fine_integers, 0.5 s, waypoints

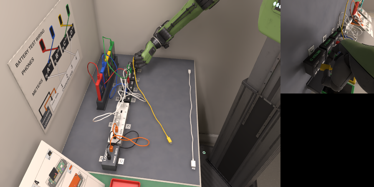R 223 -582 55, 64 -60 -48, 59 79 -19, 4, tips 17 32 107, 21 58 109, 7 45 63, -10 43 56. Base. Camera 692 256 824, -36 -59 -73, -85 52 0
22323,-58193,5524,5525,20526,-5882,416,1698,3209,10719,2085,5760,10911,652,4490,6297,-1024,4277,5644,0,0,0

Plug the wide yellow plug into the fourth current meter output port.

22476,-59067,5464,5633,20526,-6193,0,1799,3758,10421,1982,4909,10513,649,4491,6288,-1023,4278,5590,-3,-1,4
